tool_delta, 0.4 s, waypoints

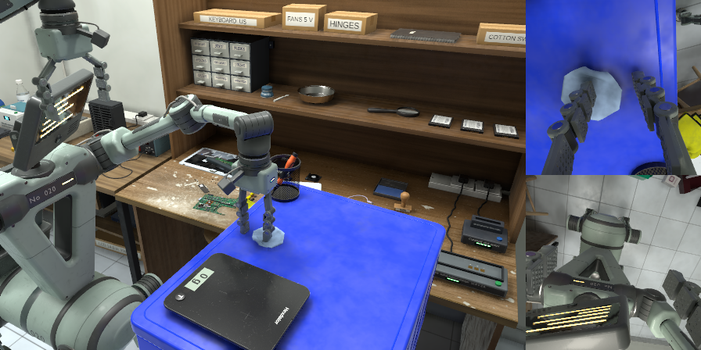R -372 279 794, 0 100 0, -46 0 -89, 116. L -18 538 740, 0 100 0, -86 0 51, 46. Camera 838, 0 48 88, 100 0 0

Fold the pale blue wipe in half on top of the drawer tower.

R500500500 L500529503499501500499
